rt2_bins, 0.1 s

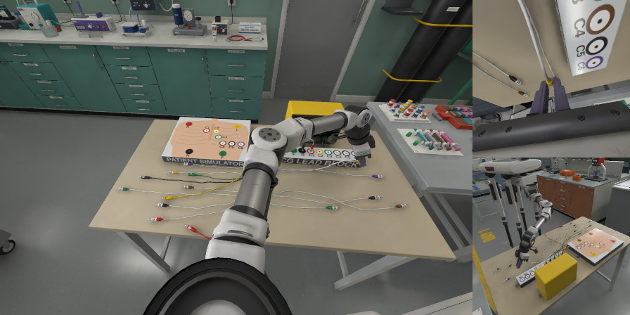R 623 -606 904, -20 -44 -87, 92 -40 -1, 11. Base. Camera 247 -18 1468, 66 -15 -74, -22 -98 0

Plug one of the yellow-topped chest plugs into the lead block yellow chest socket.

0 131 137 137 146 116 110 255 128 128 128
